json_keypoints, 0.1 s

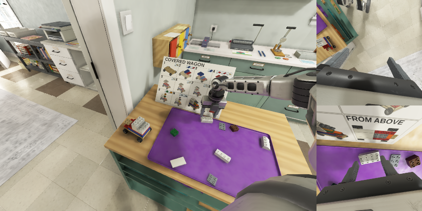R 442 -486 52, 0 0 -100, -50 -86 0, 61. L 359 291 422, 0 0 -100, 0 100 0, 110. Base. Head -24 42. Camera 116 -34 560, 68 -30 -67, -41 -91 0
{"right": {"points": [441.4, -485.9, 172.3, 462.0, -451.3, 52.2, 421.1, -521.6, 52.4]}, "left": {"points": [359.2, 291.0, 542.0, 359.2, 355.9, 421.9, 359.4, 225.9, 422.0]}, "base": [0.0, 0.0, 0.000], "head": [-0.417, 0.735]}

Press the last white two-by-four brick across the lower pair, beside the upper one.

{"right": {"points": [441.5, -486.0, 171.4, 461.8, -450.8, 51.4, 421.1, -521.2, 51.5]}, "left": {"points": [359.1, 290.9, 542.1, 359.0, 355.9, 422.1, 359.2, 225.9, 422.1]}, "base": [0.1, 0.0, 0.000]}
